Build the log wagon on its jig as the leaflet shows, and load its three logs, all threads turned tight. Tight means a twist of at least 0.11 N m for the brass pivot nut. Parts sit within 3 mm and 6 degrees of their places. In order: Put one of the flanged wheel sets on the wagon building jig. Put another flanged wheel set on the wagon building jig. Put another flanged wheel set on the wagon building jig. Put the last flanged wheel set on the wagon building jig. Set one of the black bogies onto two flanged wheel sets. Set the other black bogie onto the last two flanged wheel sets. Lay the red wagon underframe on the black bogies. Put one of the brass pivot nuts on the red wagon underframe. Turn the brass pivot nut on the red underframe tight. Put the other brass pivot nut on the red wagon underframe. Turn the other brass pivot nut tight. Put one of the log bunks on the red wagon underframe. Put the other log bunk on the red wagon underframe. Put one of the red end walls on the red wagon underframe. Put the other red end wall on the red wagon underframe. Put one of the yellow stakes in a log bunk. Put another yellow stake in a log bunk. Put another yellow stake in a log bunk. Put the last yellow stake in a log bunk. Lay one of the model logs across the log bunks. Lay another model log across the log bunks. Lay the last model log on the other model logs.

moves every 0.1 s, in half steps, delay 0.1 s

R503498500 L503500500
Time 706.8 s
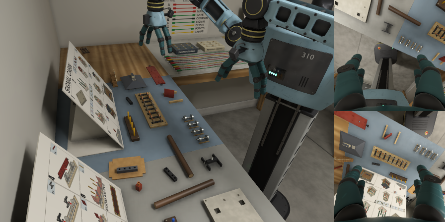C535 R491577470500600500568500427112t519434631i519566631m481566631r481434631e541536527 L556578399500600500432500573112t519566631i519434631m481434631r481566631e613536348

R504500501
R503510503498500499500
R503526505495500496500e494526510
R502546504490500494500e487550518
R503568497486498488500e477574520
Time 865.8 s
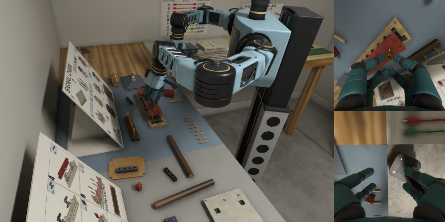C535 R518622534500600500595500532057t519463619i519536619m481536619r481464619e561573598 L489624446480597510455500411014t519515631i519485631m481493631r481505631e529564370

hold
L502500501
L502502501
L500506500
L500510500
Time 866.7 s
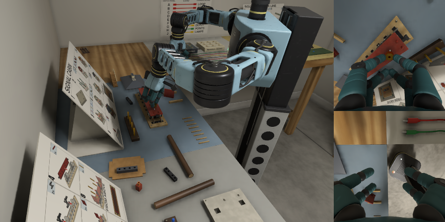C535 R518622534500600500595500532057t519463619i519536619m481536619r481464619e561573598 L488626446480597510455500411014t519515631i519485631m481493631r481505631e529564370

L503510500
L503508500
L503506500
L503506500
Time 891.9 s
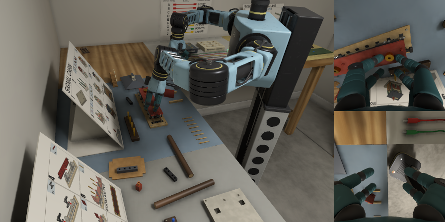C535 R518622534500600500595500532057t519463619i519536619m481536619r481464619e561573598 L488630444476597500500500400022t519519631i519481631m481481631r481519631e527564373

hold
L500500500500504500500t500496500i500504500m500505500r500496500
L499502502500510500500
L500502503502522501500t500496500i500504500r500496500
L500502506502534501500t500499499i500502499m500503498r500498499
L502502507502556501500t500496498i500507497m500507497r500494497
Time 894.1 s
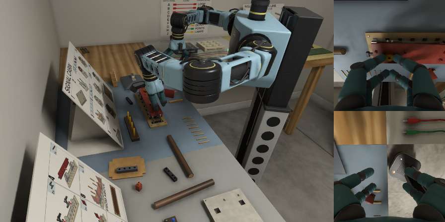C535 R518622534500600500595500532057t519463619i519536619m481536619r481464619e561573598 L496630445522597505479500598013t518514630i519485630m481494627r481507627e523565377

L497500482500652500500
L493500483500652500500
L489500485500652500500
L486500488498652499500
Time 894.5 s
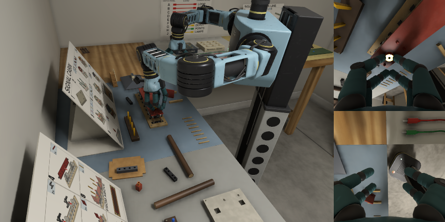C535 R518622534500600500595500532057t519463619i519536619m481536619r481464619e561573598 L496630442519597487560500580013t518514630i519485630m481494627r481507627e519564381

L485500493500652500500
L484500494500652500500e504490495
L483500498500652500500e508486491
L485500503500652500500t500494498i499510496r500497499
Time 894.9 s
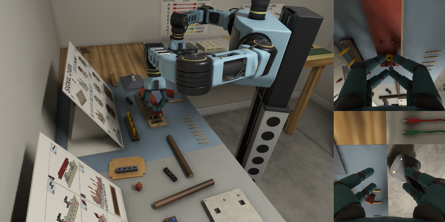C535 R518622535500600500595500532057t519463619i519536619m481536619r481464619e561573598 L492630440499597477600500498013t518514630i519485630m481494627r481507627e519563381

L486500507500650500500
L489500509500636500500i499510496
L492500509499618502500t500495498i499508497m500502499r500498499
L493500508499590502500t500498500i500503499m500501500r500499500
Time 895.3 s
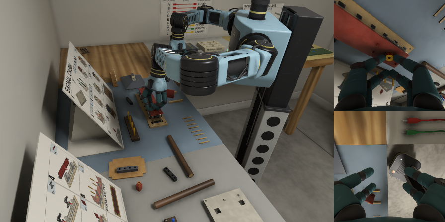C535 R518622535500600500595500532057t519463619i519536619m481536619r481464619e561573598 L490630441484597483574500433013t518514630i519485630m481494627r481507627e522562378

L498500506499562502500t500501500i500499500m500499500r500501500
L500498503t500503500i500497500m500497500r500503500
L500496500500508500500
L503496497500484500500
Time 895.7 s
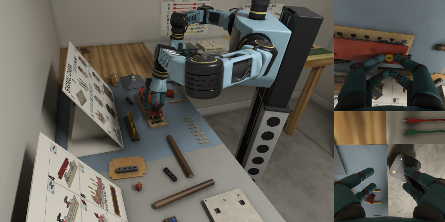C535 R519622534500600500595500532057t519463619i519536619m481536619r481464619e561573598 L489630442478597491540500408016t519516630i519484630m481492628r481508628e524562376

L504494495500462500500m500497500r500503500
L507494492500436500500m500494502r500506502e485494521
L509496492500412500500t500501501i500499501m500492503r500507503e481492526
L513498491500388500500m500493503r500507503
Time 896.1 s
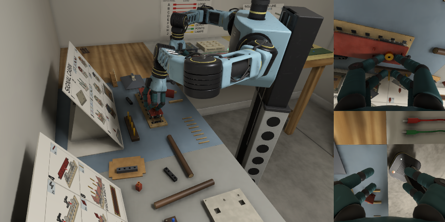C535 R518622534500600500595500532057t519463619i519536619m481536619r481464619e561573598 L489629442480597487554500416019t519517630i519482630m481489628r481512628e523562377

L515498492500370500500t500501501m500495502
L518498492500360500500t500501500i500499500m500497501r500503501
L520498496499354502500
L521500500497352500500
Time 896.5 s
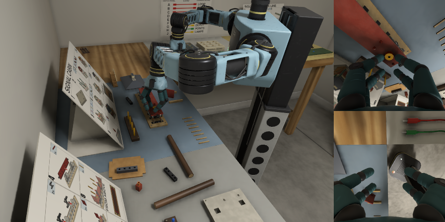C535 R518622534500600500595500532057t519463619i519536619m481536619r481464619e561573598 L491629440492597478595500468022t519519631i519481631m481482631r481518631e520562381

L520500504498352499500m500499500e493508508
L518498507500352500500e499504502
L516498509500352500500
L514500512499350502500
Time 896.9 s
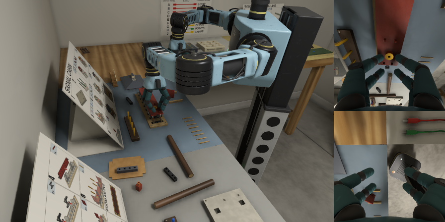C535 R518622534500600500595500532057t519463619i519536619m481536619r481464619e561573598 L495629440511597479588500547023t519519631i519481631m481481631r481519631e519563382

L512500513500350500500
L508500515500352500500
Re497500497 L506500518500352500500e521502473
L500498518498352499500
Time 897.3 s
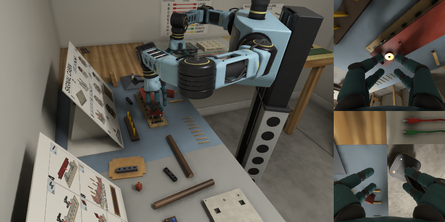C535 R518622534500600500595500532057t519463619i519536619m481536619r481464619e561573598 L497629443523597495524500597023t519519631i519481631m481481631r481519631e521565379

L497498519500352500500
L494498516500352500500
L491500513500352500500
L488498511501350498500
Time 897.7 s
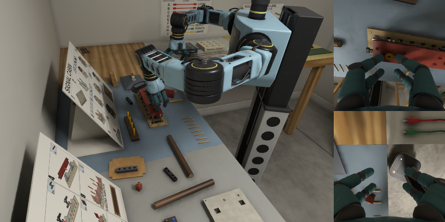C535 R518622534500600500595500532057t519463619i519536619m481536619r481464619e561573598 L496629446519597513445500584023t519519631i519481631m481481631r481519631e525565374

L486500507501350498500e528496474
L485498505500350500500e523490480
L483498501500352500500
L484500497500352500500
